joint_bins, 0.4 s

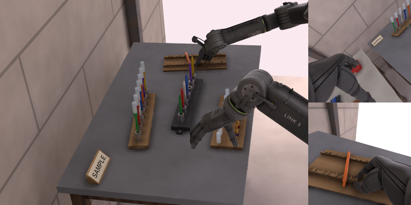R joints 36 57 -52 87 22 -73 137, 561 -454 820, 50 8 -86, -3 -99 -10, 1, tips 11 30 104, 14 48 105, 6 38 53, -8 36 47, -18 35 42. L joints -66 73 94 125 88 -81 18, 363 437 1117, 0 0 -100, -100 0 0, 81, tips 13 10 103, 18 -89 104, 3 -90 105, -11 -90 102, -24 -88 86. Torso joints 725. Base. Camera 217 1435 1929, 23 -80 -56, -97 -22 -9

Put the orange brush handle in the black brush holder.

128 128 128 128 128 128 128 34 129 124 128 127 135 128 128 128 133 128 127 132 128 127 131 128 128 128 128 128 128 128 255 128 128 128 128 128 128 128 128 128 128 128 128 128 128 128 128 128 128 128
